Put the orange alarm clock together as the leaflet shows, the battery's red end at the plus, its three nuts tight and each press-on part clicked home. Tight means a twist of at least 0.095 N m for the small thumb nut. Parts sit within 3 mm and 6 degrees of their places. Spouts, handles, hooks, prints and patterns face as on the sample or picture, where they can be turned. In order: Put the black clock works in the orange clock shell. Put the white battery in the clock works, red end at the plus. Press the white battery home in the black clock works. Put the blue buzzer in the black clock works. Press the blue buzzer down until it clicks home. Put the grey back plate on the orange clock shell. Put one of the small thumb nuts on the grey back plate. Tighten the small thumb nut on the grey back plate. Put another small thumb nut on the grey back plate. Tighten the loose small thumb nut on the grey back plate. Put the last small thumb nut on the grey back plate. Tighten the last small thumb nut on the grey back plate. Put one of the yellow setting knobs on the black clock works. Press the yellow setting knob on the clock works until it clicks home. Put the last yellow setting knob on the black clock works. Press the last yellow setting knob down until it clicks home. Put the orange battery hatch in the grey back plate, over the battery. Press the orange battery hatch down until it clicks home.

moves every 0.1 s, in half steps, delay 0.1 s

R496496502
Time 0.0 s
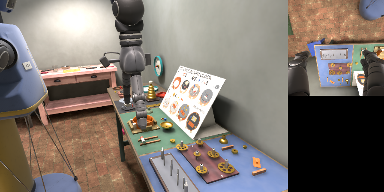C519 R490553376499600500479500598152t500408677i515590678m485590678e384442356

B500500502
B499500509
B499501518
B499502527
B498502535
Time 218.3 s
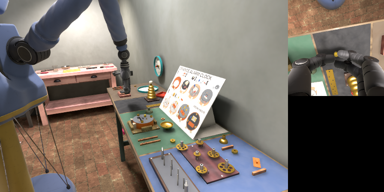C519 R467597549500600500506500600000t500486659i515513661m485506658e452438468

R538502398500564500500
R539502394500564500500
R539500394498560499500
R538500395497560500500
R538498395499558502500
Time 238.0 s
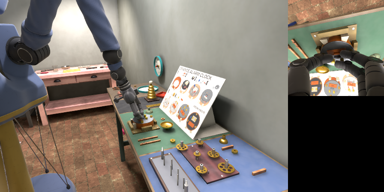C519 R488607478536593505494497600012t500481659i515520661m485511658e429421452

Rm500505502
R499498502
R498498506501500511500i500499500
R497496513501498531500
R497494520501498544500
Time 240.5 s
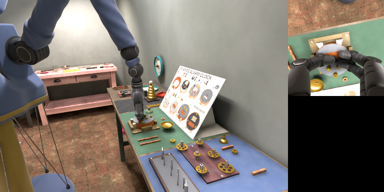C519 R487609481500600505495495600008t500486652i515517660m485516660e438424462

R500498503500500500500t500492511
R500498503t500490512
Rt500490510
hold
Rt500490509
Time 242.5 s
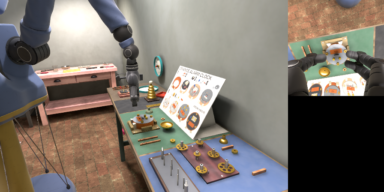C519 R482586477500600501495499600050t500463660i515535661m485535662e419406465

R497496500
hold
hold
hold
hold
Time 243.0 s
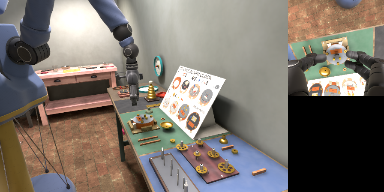C519 R482586477499600501495499600050t500463660i515535661m485535662e419406465

hold
hold
hold
hold
hold
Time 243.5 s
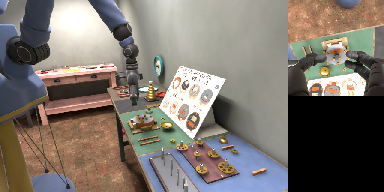C519 R482586477499600501495499600050t500463660i515535661m485535662e419406465

done
